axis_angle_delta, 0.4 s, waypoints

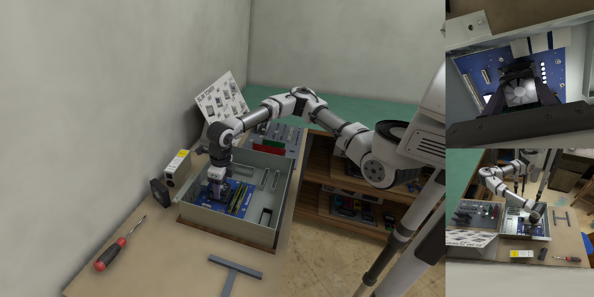R 647 227 39, 0 0 -100, 38 -93 0, 56. Base. Camera 228 666 623, 56 -61 -56, -73 -68 0

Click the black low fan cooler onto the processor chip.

position: 0.0 0.0 0.1; gripper: 6.6
base: 0.0 0.0 0.0
